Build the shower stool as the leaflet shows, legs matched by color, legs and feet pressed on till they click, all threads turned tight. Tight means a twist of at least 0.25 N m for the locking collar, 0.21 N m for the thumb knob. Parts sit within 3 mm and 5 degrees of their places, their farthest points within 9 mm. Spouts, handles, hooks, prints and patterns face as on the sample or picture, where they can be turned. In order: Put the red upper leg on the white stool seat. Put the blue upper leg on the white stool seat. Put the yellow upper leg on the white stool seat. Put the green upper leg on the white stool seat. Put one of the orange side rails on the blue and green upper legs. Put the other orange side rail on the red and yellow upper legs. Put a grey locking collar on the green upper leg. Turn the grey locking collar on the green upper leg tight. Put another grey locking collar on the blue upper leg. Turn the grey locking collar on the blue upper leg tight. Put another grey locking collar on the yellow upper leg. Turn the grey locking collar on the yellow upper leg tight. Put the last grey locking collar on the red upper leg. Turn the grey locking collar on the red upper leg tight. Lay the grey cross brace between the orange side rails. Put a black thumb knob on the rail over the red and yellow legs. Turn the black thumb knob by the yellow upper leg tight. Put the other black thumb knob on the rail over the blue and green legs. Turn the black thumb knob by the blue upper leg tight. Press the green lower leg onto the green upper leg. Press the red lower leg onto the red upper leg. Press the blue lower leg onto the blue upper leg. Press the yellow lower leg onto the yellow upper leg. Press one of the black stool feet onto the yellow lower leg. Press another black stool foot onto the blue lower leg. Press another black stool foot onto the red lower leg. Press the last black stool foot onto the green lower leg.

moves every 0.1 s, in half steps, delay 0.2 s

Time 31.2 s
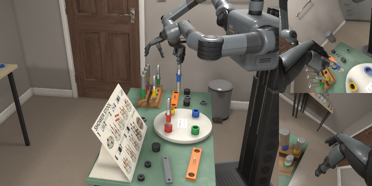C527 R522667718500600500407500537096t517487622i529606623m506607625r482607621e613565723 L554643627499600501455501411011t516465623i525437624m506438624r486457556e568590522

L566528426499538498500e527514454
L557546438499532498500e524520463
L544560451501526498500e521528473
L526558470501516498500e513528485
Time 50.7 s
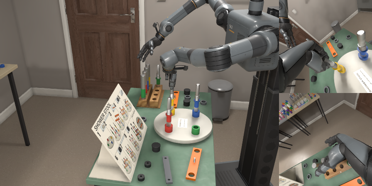C527 R505651676464553423442552563096t517487622i529606623m506607625r482607621e609571725 L541672611499600501481501402011t516469623i525440625m506442624r486458556e572597512

R454446488412564486500
R455456505411566483500e493518504
R456466520410566479500e496530507
R464484535408568474500
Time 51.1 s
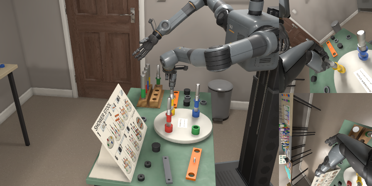C527 R493638670431509428473589537096t517487622i529606623m506607625r482607621e607574726 L541672611499600501481501402011t516469623i525440625m506442624r486458556e572597512

R470494543408570472500
R480512546409570468500
R492530548410572466500e502530507
R502542547411572462500e506536508
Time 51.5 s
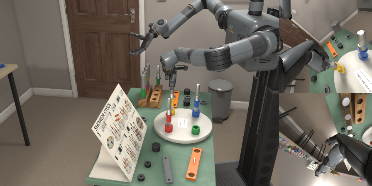C527 R484633679404490474496597477096t517487622i529606623m506607625r482607621e606580727 L541672611499600501481501402011t516469623i525440625m506442624r486458556e572597512

R509542538413572463500
R510520522419570471500e505542506
R511498512428566476500e512554508
R522494511435562474500e515558507
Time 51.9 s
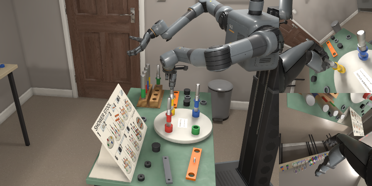C527 R483642690405519526491563423096t517487622i529606623m506607625r482607621e607586728 L541672611499600501481501402011t516469623i525440625m506442624r486458556e572597512

R535496509440554471500e522554505
R546498508442548470500e524548503
R553500506445544469500e527544502 L502496501
R557498505449540468500e527542500
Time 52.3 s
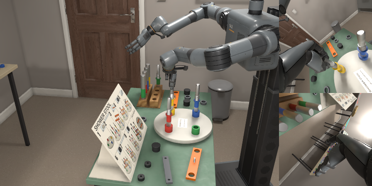C527 R488643693431556546460525412096t517487622i529606623m506607625r482607621e610598729 L541672611499600501481501402011t516469623i525440625m506442624r486458556e572596512

R562494502456534468500e530538499
R565492501459528469500e530532499
R563488500463524472500e530524499
R561488500466520473500e528522498
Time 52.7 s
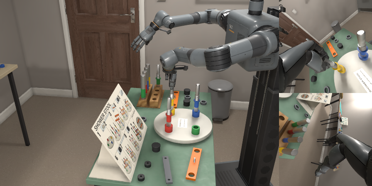C527 R502643694462585535438505422096t517487622i529606623m506607625r482607621e616607730 L541672611499600501481501402011t516469623i525440625m506442624r486458556e572596512

R557486499470516474500e526520497
R552486499475514478500
R548486500481512482500
R542488500484508485500
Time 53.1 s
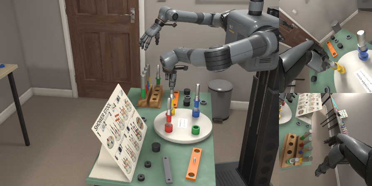C527 R516641693485598515427499432096t517487622i529606623m506607625r482607621e623613729 L541672611499600501481501402011t516469623i525440625m506442624r486458556e572597512

R534490500487506488500
R523492499490504491500
R515494500494502494500
R508498500
